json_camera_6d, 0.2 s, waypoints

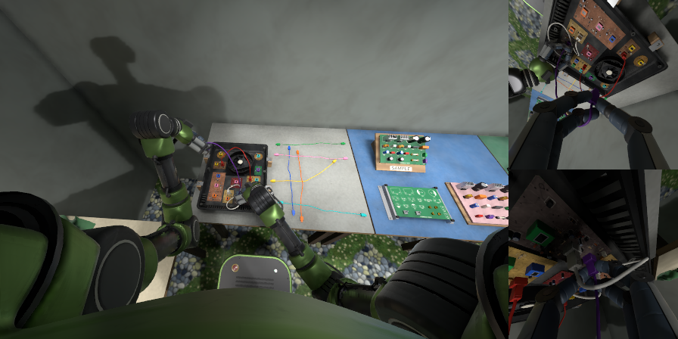R -72 118 811, -61 24 76, -54 58 -61, 0, tips 0 -11 147, 12 10 144, -12 -5 137. L -179 -87 678, 54 34 77, -45 -66 60, 0, tips 0 10 146, 12 -10 144, -12 2 138. Base. Camera 802, 0 -52 -85
{"right": {"position": [-0.072, 0.118, 0.811], "rotation": [0.587, 0.777, 0.226, -0.536, 0.583, -0.611], "gripper": 0.000, "thumb": [0.000, -0.011, 0.147], "index": [0.012, 0.010, 0.144], "middle": [-0.012, -0.005, 0.137]}, "left": {"position": [-0.179, -0.087, 0.678], "rotation": [-0.715, 0.669, 0.201, -0.448, -0.660, 0.603], "gripper": 0.000, "thumb": [0.000, 0.010, 0.146], "index": [0.012, -0.010, 0.144], "middle": [-0.012, 0.002, 0.138]}, "base": [0.000, 0.000, 0.000]}

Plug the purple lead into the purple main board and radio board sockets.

{"right": {"position": [-0.072, 0.121, 0.815], "rotation": [0.587, 0.777, 0.227, -0.536, 0.583, -0.611], "gripper": 0.000, "thumb": [0.000, 0.010, 0.138], "index": [0.012, -0.015, 0.130], "middle": [-0.012, -0.009, 0.134]}, "left": {"position": [-0.178, -0.087, 0.678], "rotation": [-0.715, 0.669, 0.201, -0.448, -0.660, 0.603], "gripper": 0.000, "thumb": [0.000, -0.009, 0.136], "index": [0.012, 0.013, 0.132], "middle": [-0.012, 0.005, 0.136]}, "base": [0.000, 0.000, 0.000]}
